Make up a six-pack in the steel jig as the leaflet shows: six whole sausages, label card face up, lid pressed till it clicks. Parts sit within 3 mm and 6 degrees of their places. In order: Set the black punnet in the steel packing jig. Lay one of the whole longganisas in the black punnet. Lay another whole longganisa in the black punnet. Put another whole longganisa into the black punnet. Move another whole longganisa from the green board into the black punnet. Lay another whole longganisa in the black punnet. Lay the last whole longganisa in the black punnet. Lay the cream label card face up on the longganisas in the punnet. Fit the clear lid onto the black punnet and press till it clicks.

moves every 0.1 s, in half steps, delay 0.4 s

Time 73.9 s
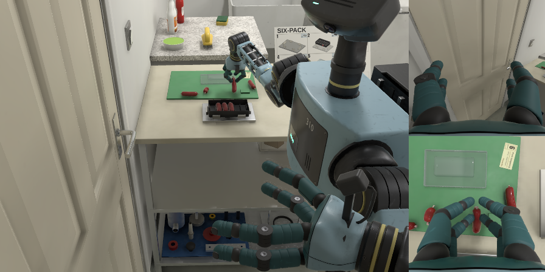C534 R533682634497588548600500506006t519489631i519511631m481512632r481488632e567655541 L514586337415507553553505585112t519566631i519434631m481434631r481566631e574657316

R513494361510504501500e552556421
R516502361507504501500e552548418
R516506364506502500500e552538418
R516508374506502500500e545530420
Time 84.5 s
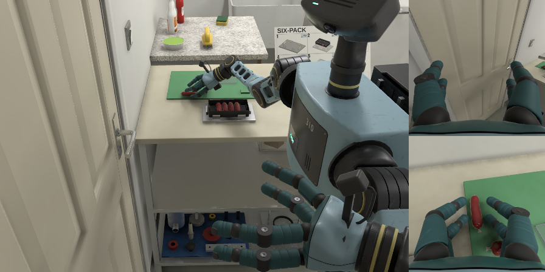C534 R487696622420558515519500598032t519476631i519524631m481524631r481476631e556656541 L514586337415507553553505584112t519566631i519434631m481434631r481566631e574657316

Rt500503499i500495499m500495499r500505499
Rt500506497i500490496m500490496r500510496
Rt500507497i500488495m500488495r500513495
Rt500509498i500488496m500487496r500513496
Rt500506498i500491497m500489496r500512496
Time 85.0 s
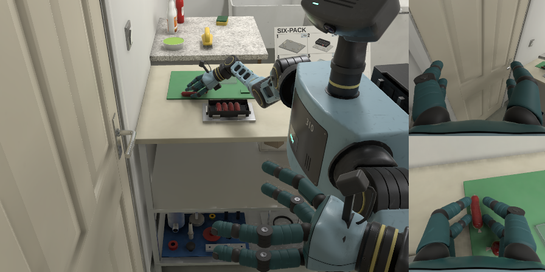C534 R487696622420558515519500598014t519486631i519516631m481516631r481484631e556656541 L514586337415507553553505585112t519566631i519434631m481434631r481566631e574657316

Rt500497502i500504503m500502501r500499501
Rt500496502i500506503m500503502r500498502
Rr500498502
Rm500500501r500500501
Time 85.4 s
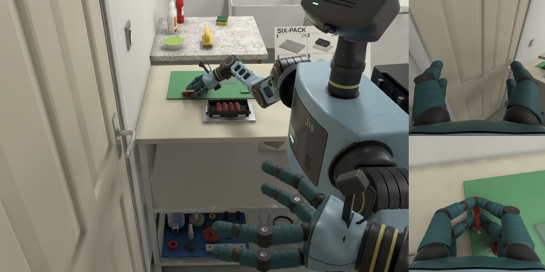C534 R487696622420558515519500598000t519492629i519505628m481509629r481490629e556656541 L514586337415507553553505584112t519566631i519434631m481434631r481566631e574657316

hold
Rm500497499
Rr500502499
Rm500496499
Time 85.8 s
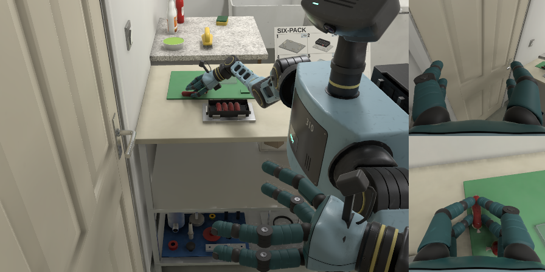C534 R487696622420558516519500598004t519489631i519509630m481513631r481487632e556656541 L514586337415507553553505584112t519566631i519434631m481434631r481566631e574657316

R500498500m500496499r500503499
R501490498m500495499r500503499
R501476498
R503452497500502500500r500504498
